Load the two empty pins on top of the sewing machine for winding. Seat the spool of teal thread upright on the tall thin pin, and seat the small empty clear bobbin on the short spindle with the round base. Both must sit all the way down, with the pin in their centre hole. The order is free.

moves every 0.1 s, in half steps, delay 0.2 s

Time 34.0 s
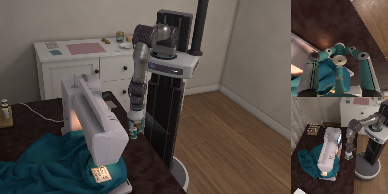C528 R502696531498600496565498424023t500482623i516509623m484510623e507583544

R472382510500514500500
R466384510501514499500
R458386510501514499500
R452390510500514500500
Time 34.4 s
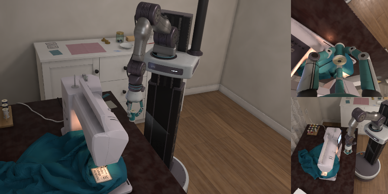C528 R499672532498600496557498418023t500482623i516509623m484510623e508562554

R442394512500514500500
R434398512500514500500
R425404513501512499500
R418410511501512499500
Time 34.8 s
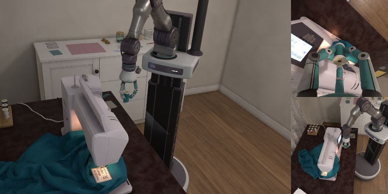C528 R491652533498600496550498413023t500482623i516509623m484509623e508548567

R411420510500514500500
R404428509500514500500
R397438508500514500500
R393446507500514500500
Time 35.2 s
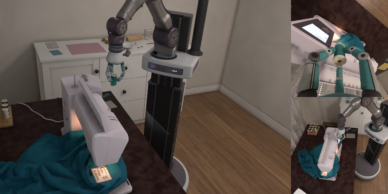C528 R476633535498600497542498409023t500482623i516509623m484510623e505544575

R388458505499514501500
R385468503499514501500
R391486503500514500500
R404502501500514500500
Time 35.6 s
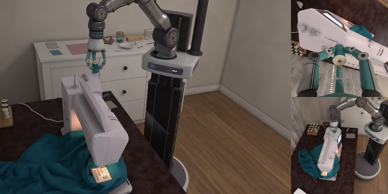C528 R453620536497600498531499405023t500482623i516509623m484510623e495550576

R436518501499514501500
R467526500499512501500
R490520502499508501500
R499508501
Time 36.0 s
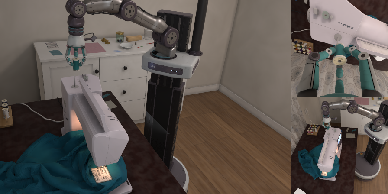C528 R434620536497600498522499402023t500482623i516509623m484510623e482567572

hold
hold
hold
hold
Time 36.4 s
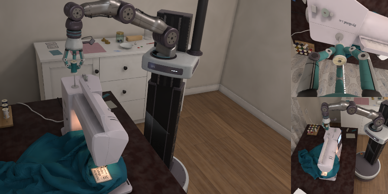C528 R433622536497600498518498402023t500482623i516509623m484510623e480569572

hold
R503498500
hold
R501500501
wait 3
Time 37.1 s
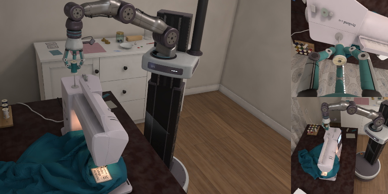C528 R433622536497600498518498402023t500482623i516509623m484510623e481569572

R503504506
R503510508
R503512508
R502514504
R501518501
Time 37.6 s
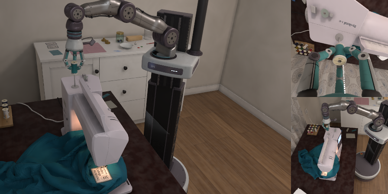C528 R433623537497600498518498402023t500482623i516509623m484510623e481567572

R501522501
R500532500
R499540501
R500546503
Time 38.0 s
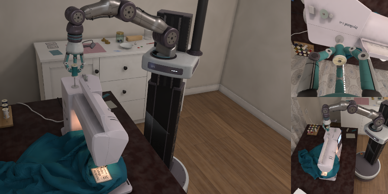C528 R433626537497600498518498402023t500482623i516509623m484510623e481567572

R500544503
R501536501
R501524501
R501512501
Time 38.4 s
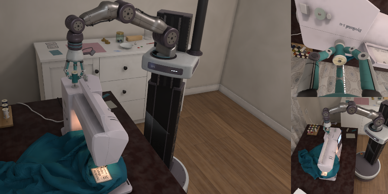C528 R433636537497600498518498402023t500482623i516509623m484509623e480569572

hold
hold
Rt500505498i494496497m506496497
Rt500499500i499500500m501500500
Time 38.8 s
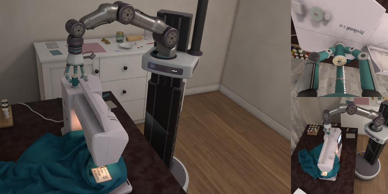C528 R433639537497600498518498402023t500482623i516509623m483510623e480569572

Rt500498500i502501500m498501500
Rt500496500i504502500m497502500
Rt500494500i506503500m495503500
Rt500494500m495503500
Rm497502500
hold
R500490503
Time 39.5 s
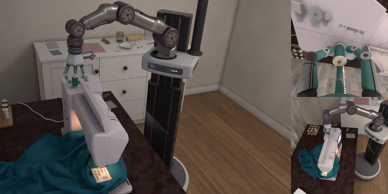C528 R433639537497600498518498402035t500476623i521512623m479512623e480570572

R500478503
R501460501
R501444501
R506430505
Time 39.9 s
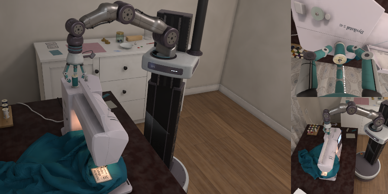C528 R433637537497600498518498402038t500474623i522513623m477513623e480569572

R515422511
R528426520
R541436530
R545452534
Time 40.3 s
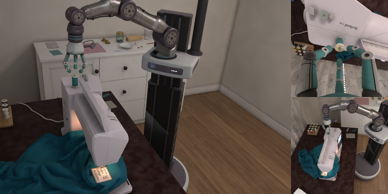C528 R434625538496600497518498402038t500474623i522513623m477513623e482564573

R538470530
R523484519
R509494508
hold
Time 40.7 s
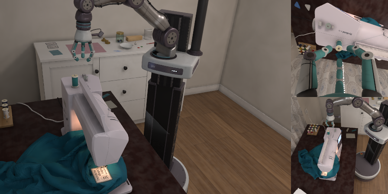C528 R441615543496600497518498402038t500474623i522513623m477513623e490552579

hold
hold
hold
hold
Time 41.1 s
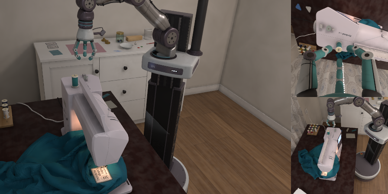C528 R443614544497600498518498402038t500474623i522513623m477513623e491551579

hold
hold
hold
hold
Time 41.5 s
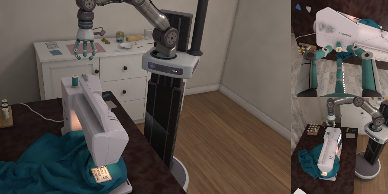C528 R443614544497600498518498402038t500474623i522513623m477513623e491551579

hold
hold
hold
hold
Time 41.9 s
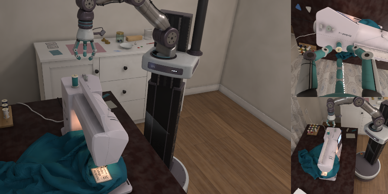C528 R443614544497600498518498402038t500474623i522513623m477513623e491551579

done
